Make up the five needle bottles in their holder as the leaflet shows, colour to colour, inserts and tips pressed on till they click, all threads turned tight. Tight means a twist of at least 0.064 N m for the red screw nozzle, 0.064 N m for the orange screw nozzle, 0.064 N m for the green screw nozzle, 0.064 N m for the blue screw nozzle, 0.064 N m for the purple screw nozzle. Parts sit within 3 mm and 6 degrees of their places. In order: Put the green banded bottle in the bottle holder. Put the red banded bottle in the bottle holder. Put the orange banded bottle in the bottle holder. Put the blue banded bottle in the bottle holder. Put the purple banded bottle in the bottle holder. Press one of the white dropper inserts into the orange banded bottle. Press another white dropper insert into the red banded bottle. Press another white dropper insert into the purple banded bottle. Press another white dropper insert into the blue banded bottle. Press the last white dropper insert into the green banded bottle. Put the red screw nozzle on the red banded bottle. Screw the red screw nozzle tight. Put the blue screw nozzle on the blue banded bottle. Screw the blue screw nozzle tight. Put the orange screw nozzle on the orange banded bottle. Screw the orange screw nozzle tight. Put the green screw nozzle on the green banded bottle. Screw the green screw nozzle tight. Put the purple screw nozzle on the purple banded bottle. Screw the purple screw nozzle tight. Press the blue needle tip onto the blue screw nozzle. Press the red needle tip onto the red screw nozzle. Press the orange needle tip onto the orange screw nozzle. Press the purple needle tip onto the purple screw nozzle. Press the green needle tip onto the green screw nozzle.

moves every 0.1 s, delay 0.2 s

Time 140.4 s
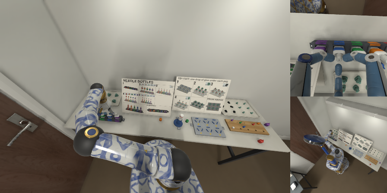C547 R428656359499600500417499556024t500480632i517510632m483510633e452585282

hold
R505492500
R513485499e502493496
R528485497e503489491
R541488497e506483490
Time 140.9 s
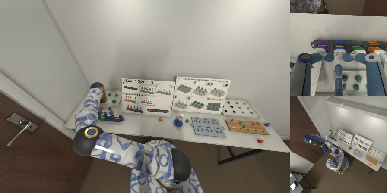C547 R430653359499600500417499556024t500480632i517510632m482510633e452584282

R549490496e507481491
R553492495500500499500e508482492
R555493496e508484495
R555493496e509484498
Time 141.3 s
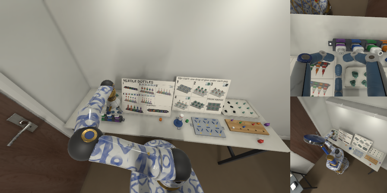C547 R448649357498600500417499556024t500480632i517510632m482510633e454577277

R555493496e510484501
R555493495e510485503
R556493495e510485506
R556493496e511485509
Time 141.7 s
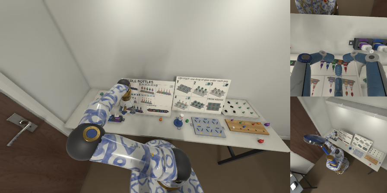C547 R472646355498600500417499556024t500480632i517510632m482510633e459569276

R555493496e512486511
R555493496e512487513
R556494495e514487516
R556495495e516486518
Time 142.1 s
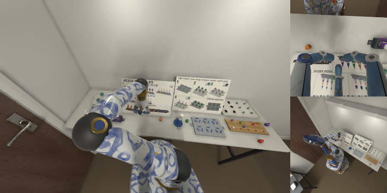C547 R497644352498600500417499556024t500480632i517510632m482510633e464562280

R556495495e518487520
R556495495e520487521
R555496495e523487523
R556496494e525488524
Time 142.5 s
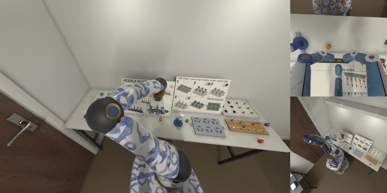C547 R521642349498600500417499556024t500480632i517510632m482510633e472555288

R556496494e528489525
R556497494e530490525
R556499495e533492526
R556502495e536494527
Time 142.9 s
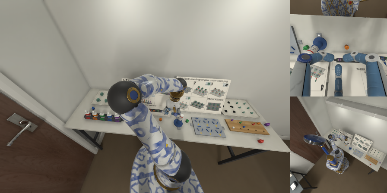C547 R545640346498600500417499556024t500480632i517510632m482510633e485549299

R557505495e538497527
R556507496e540501528
R556509496e541505528
R556511496e542508528
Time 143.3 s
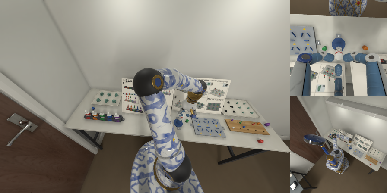C547 R570642344499600500417499556024t500480632i517510632m482510633e501546311

R555512496e543512526
R555513496501500500500e545515524
R555513495e546517521
R555513495e546519518
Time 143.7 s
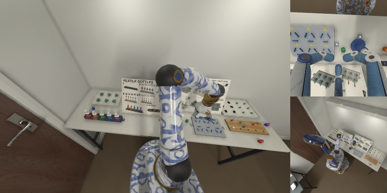C547 R594647342499600499417499556024t500480632i517510632m482510633e521550323

R554514496e546520514
R555514496e547522511
R556513495e548524507
R555513496e548526503
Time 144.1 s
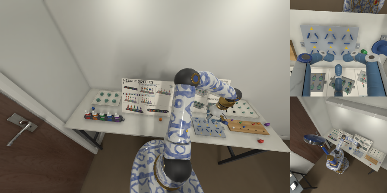C547 R618652340499600499417499556024t500480632i517510632m482510633e542559332

R554514496501500499500e548527499
R555514496e548529494
R555514496e548531490
R553514496e548533486
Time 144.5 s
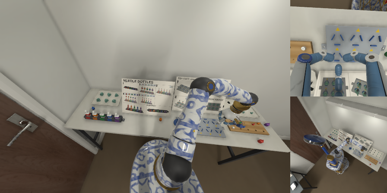C547 R642658338499600499417500556024t500480632i517510632m482510633e563570333

R548515496502500499500e544533483
R541515496
R531514497
R520512498
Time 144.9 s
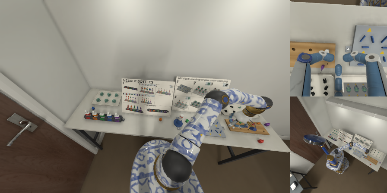C547 R666664336499600499417500556024t500480632i517510632m482510633e588589325

R510508500501501500500
hold
R501500500501500499500
hold
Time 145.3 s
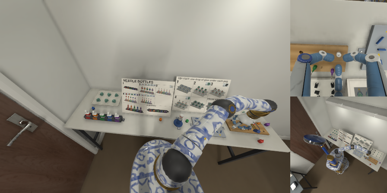C547 R671668336499600499417499556024t500480632i517510632m482510633e593594321

hold
R499506499
R498512499
R499513500
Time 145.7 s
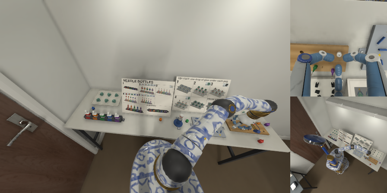C547 R671668335500600500417500556024t500480632i517510632m482510633e593594321

R500510500
R499505500
R499501500
hold
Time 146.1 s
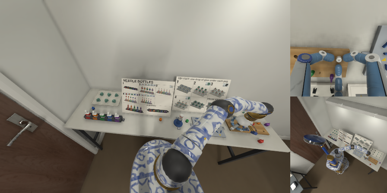C547 R671673335500600500417500556024t500480632i517510632m482510633e593595322

Rt500503500i498499500m503499500
Rt500506500i496497500m504498500
Rm504498500
Rt500504500i496497500m504497500
Rt500504500i496498500m504498500
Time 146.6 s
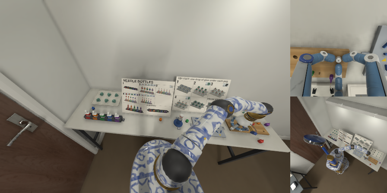C547 R671673335500600500417500556018t500484633i515509632m485509633e593595322

Rt500504500i496498500m504498500
Rt500504500i496498500m505498500
Rt500500499i499500500m501500500
Rt500502498i496498497m504498497
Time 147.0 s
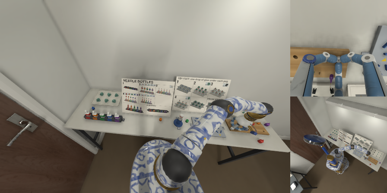C547 R671673335500600500417500556009t500488633i511506633m489507633e593595322

Rt500503497i495497496m505497495
Rt500503498
hold
Rt500504498i494497496m506497496
Rt500504497i494496495m506496495
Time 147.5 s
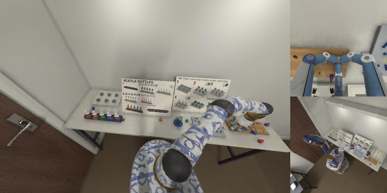C547 R671673335500600500417500556009t500488632i511506633m489506633e593595322

Rt500505497i493496495m507496495
hold
Ri492495494m508495494
Rt500506496i491495493
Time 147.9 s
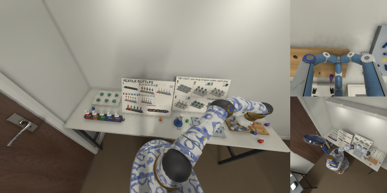C547 R671673335500600500417500556008t500488632i511506632m489506633e593595322

hold
hold
R499496500
R498492500
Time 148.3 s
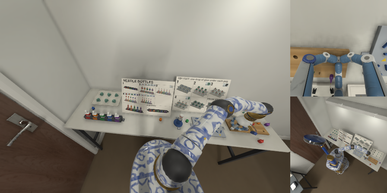C547 R671673335500600500417500556008t500488632i510506632m489506632e593595322

R494488501
R487487501
R474485500499500500500e474476516
R461483501e463470521
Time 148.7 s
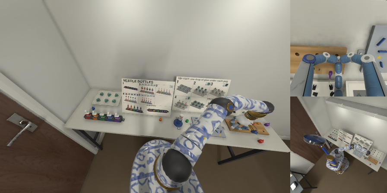C547 R669669335500600500417500556008t500488632i510506632m489506632e591593323

R449481502e453464520
R441481501e447461515
R436481501e444461509
R435481502498500500500e443464504
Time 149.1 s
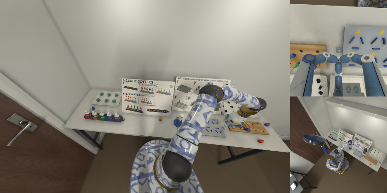C547 R650662336500600501417500556008t500488632i510506632m489506633e576579331

R435481502e443467498
R435481502e444469492
R436481502e445472486
R436481501e444474480
